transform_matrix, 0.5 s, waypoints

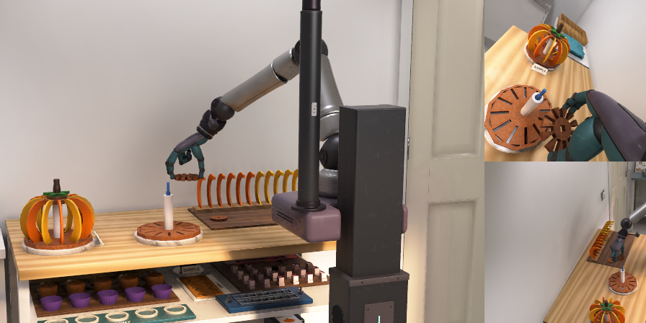R 550 290 185, 0 0 -100, 33 94 0, 73, tips 15 2 124, 23 91 125, 6 91 125, -10 43 56, -22 41 51. Base. Camera -1805 968 637, 93 -34 -17, -34 -94 0
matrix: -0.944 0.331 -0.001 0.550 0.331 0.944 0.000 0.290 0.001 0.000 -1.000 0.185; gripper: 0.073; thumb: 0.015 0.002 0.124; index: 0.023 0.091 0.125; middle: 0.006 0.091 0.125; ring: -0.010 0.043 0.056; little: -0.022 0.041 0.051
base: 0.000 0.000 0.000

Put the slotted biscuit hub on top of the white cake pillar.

matrix: -0.972 0.236 0.000 0.531 0.236 0.972 0.004 0.377 0.001 0.004 -1.000 0.204; gripper: 0.059; thumb: 0.015 0.013 0.125; index: 0.023 0.086 0.126; middle: 0.006 0.085 0.124; little: -0.021 0.041 0.051
base: -0.001 0.000 0.000
